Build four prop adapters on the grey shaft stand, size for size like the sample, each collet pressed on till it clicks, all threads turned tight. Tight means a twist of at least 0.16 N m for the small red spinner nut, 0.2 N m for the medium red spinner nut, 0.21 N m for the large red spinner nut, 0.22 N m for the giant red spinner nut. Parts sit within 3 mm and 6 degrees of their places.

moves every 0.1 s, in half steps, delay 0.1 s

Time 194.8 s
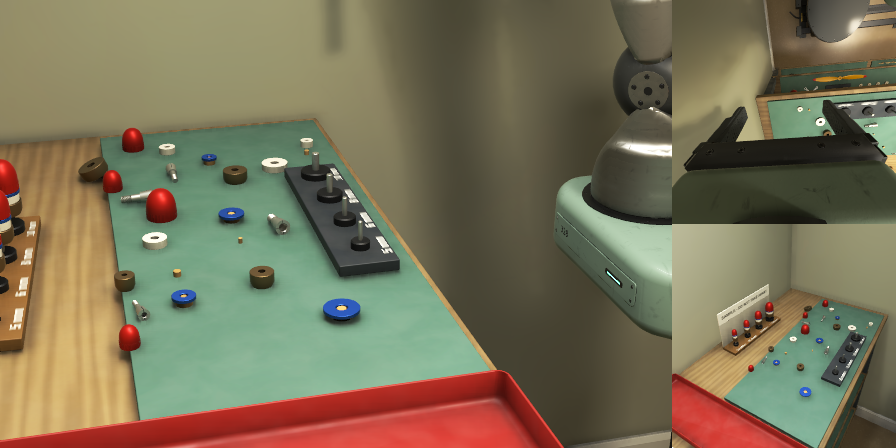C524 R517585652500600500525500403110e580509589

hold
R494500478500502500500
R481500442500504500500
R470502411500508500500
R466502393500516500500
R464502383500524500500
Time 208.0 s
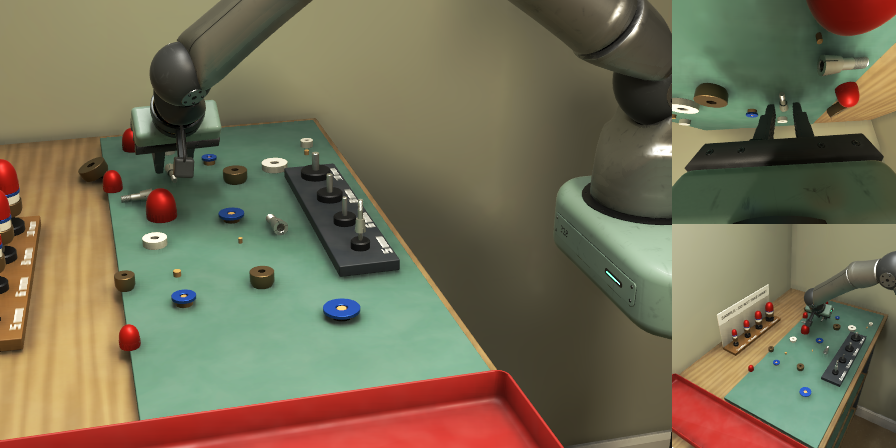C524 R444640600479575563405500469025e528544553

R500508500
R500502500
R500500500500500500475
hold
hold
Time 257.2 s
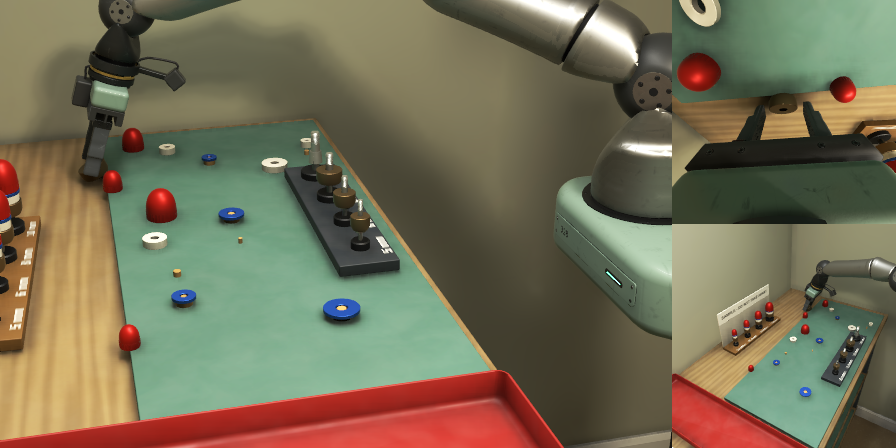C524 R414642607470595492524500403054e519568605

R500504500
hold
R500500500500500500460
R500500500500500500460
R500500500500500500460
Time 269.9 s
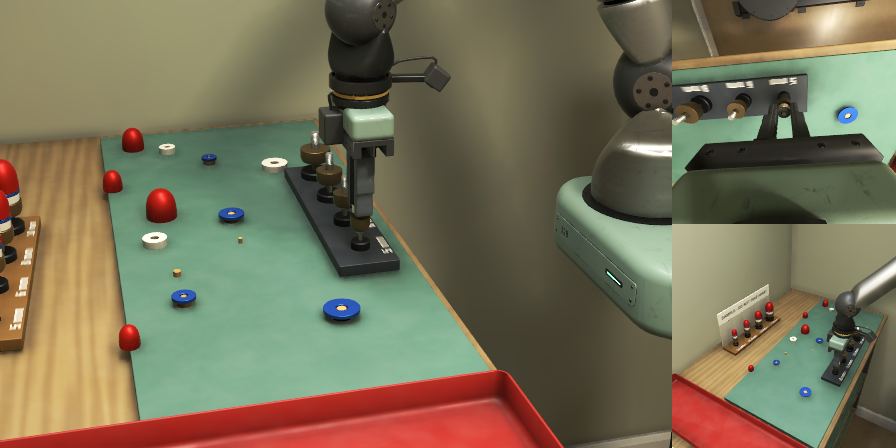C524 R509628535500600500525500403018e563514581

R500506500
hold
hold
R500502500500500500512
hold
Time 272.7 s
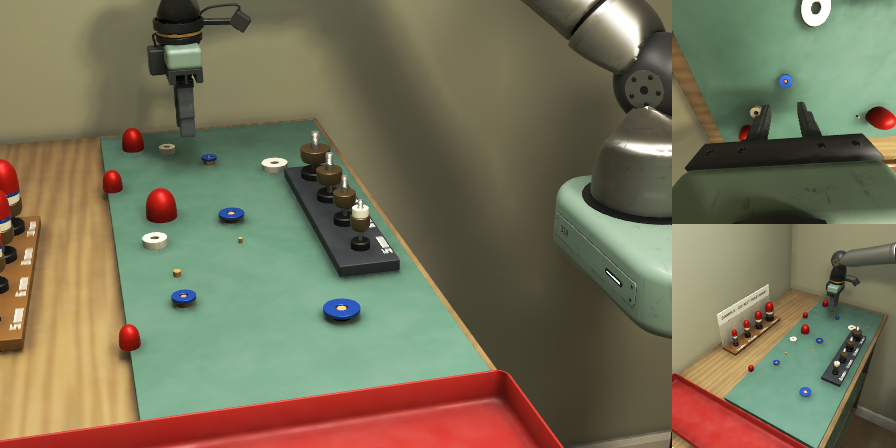C524 R444633619501600499525499403038e530556616

R471530537e474550500
R484518516502500502500e488524498
Re498504500
hold
hold
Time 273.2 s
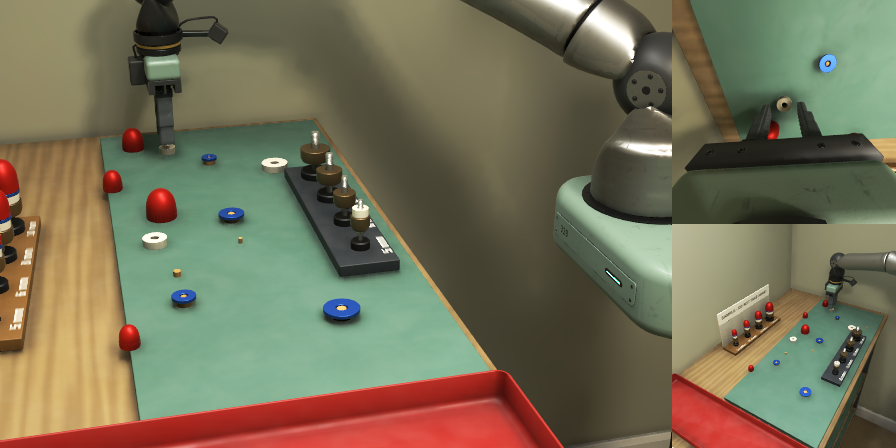C524 R438638626500600500525500403038e527563616

R500512498
R500522498
R500522500
R500516500
R500512500
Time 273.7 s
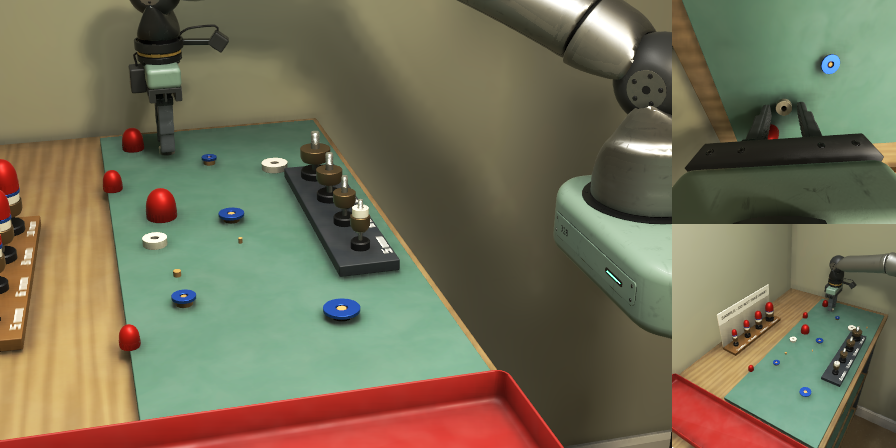C524 R438642626500600500525500403038e526565617

R500508500
hold
hold
R500500500500500500462
hold
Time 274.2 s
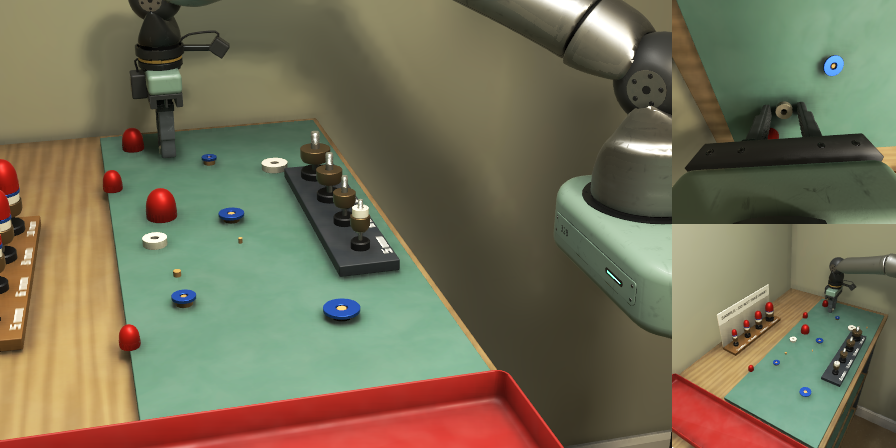C524 R438643626500600500525500403033e526565617

hold
hold
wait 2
R512480486
R527460467
R551456443
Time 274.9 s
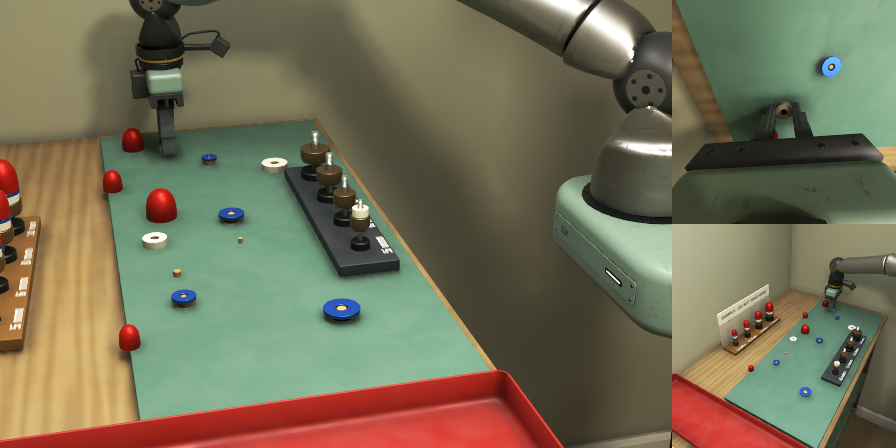C524 R440640624500600500525500403023e529559616

R567464425
R576466417e558416487
R578468415
R578470415
R576472413
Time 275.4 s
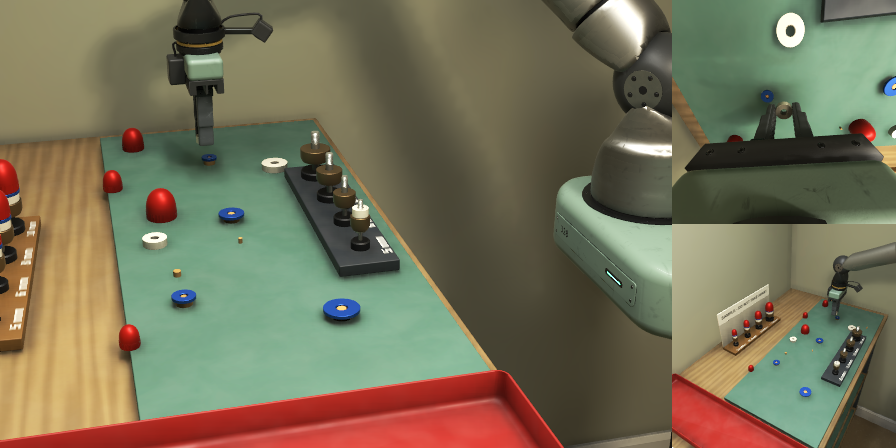C524 R460630603499600501525501403023e545535611

R578476413
R578476413e549446465
R576476413
R576478413
R578480409
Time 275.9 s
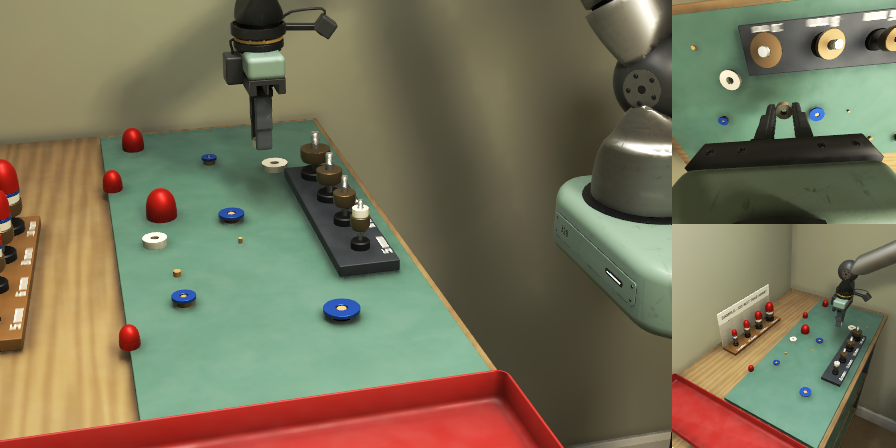C524 R482624579499600500525501403023e559520599

R578482411
R574486417
R567494425e539478463
R549506445e520488480
R529514467
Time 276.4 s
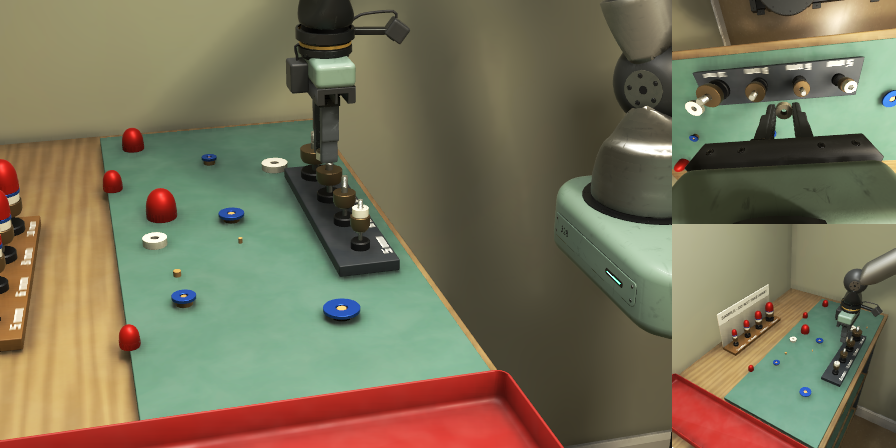C524 R502621556500600501525501403023e570512588

R512512484
R504504494
hold
hold
hold
R498502502
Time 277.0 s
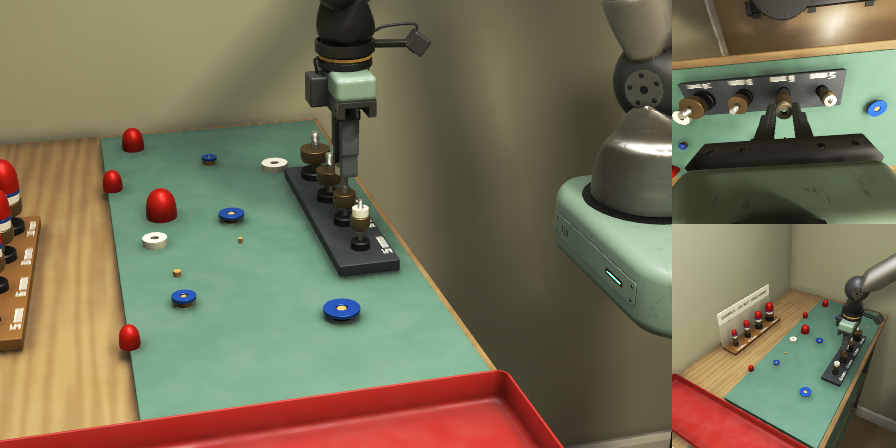C524 R505622553500600500525500403023e570511587

R498504502
R498506500
R500510500
R502512500
R502510498
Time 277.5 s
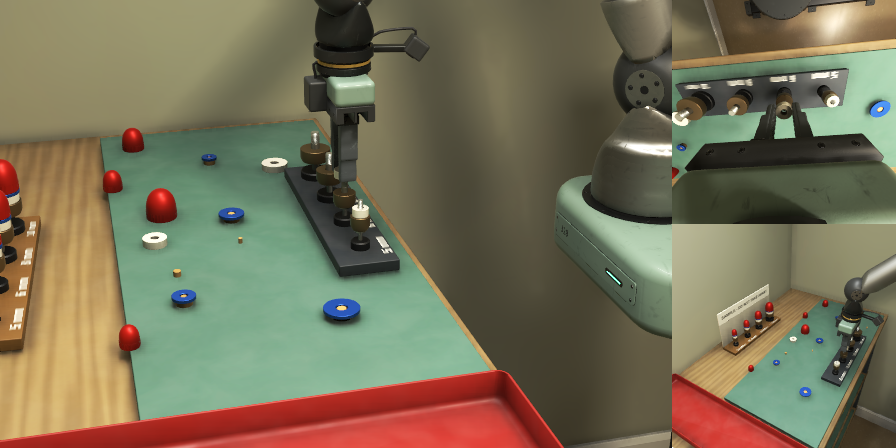C524 R505624553500600500525500403023e569512588

R500514500
R500512500
R500510500
R500510500
R500512500
